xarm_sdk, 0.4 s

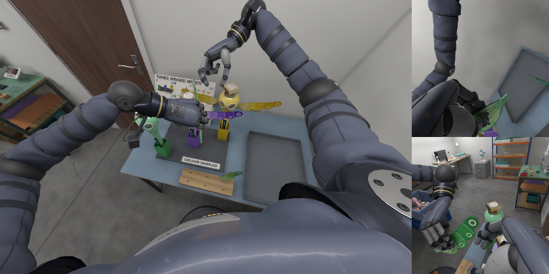R 499 -159 525, -62 23 -75, 37 93 -2, 35, tips 15 22 124, 24 72 125, 7 72 125, -10 40 66, -21 39 59. L 400 -76 444, 31 -44 -84, 56 80 -21, 0, tips 17 -44 123, 23 -55 125, 4 -52 125, -13 -48 121, -28 -51 109. Base. Head -16 57. Camera 118 -20 810, 52 -15 -84, -28 -96 0
right.set_servo_cartesian([499.0, -159.0, 524.9, -178.4, -41.1, 157.4])
right.set_gripper_position(310)
right.move_thumb(14.7, 21.7, 124.4)
right.move_index(23.8, 71.8, 125.3)
right.move_middle(6.6, 71.6, 125.3)
right.move_ring(-9.9, 40.4, 65.7)
right.move_little(-21.2, 39.5, 58.9)
left.set_servo_cartesian([399.9, -75.9, 444.4, -165.8, 29.6, 152.4])
left.set_gripper_position(0)
left.move_thumb(16.8, -43.8, 123.5)
left.move_index(22.6, -55.1, 125.4)
left.move_middle(4.3, -51.5, 124.7)
left.move_ring(-12.7, -48.2, 121.2)
left.move_little(-27.8, -51.4, 109.2)
base.move(0.0, 0.0, 0.0)
head.move(-16.0, 57.0)

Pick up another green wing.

right.set_servo_cartesian([437.7, -184.0, 444.2, -177.5, -22.8, 175.6])
right.set_gripper_position(313)
right.move_thumb(14.9, 21.7, 124.5)
right.move_index(23.2, 71.7, 125.3)
right.move_middle(6.5, 71.0, 124.9)
right.move_ring(-10.0, 40.4, 65.6)
right.move_little(-20.8, 39.6, 59.3)
left.set_servo_cartesian([449.0, -27.3, 474.6, -166.6, 30.5, 161.0])
left.move_thumb(17.9, -75.8, 105.5)
left.move_index(19.0, -33.1, 114.5)
left.move_middle(4.8, -42.4, 119.9)
left.move_ring(-11.3, -44.2, 119.1)
left.move_little(-27.9, -51.3, 109.2)
base.move(-0.1, -0.1, 0.0)
